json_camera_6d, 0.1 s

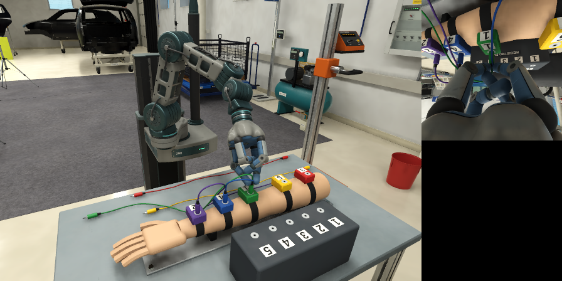R 112 99 697, 12 94 -33, 79 -29 -53, 0, tips 0 -15 160, 16 0 160, 0 -13 131, 24 0 98. Base. Camera 552, 1 -91 -42
{"arm": {"position": [0.112, 0.099, 0.697], "rotation": [0.595, 0.198, 0.779, 0.795, -0.292, -0.532], "gripper": 0.000, "thumb": [0.000, -0.015, 0.160], "index": [0.016, 0.000, 0.160], "middle": [0.000, -0.013, 0.131], "ring": [0.024, 0.000, 0.098]}, "base": [0.000, 0.000, 0.000]}

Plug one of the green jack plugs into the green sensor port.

{"arm": {"position": [0.113, 0.098, 0.696], "rotation": [0.596, 0.200, 0.777, 0.793, -0.295, -0.533], "gripper": 0.000, "thumb": [0.000, 0.013, 0.144], "index": [0.004, 0.000, 0.154], "middle": [0.000, -0.018, 0.127], "ring": [0.023, 0.000, 0.099]}, "base": [0.000, 0.000, -0.001]}
